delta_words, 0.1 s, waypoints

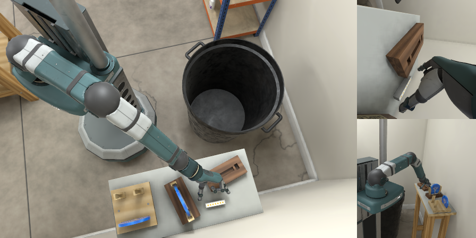R 136 1066 -25, 17 63 -76, 98 0 22, 71, tips 15 -11 123, 16 105 124, 6 44 74. Base. Camera 1994, -1 97 26, 100 1 0

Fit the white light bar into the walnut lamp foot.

R right 3 down 8 near 8 tipaway 0t500502500i500498501m500500500 B501500500
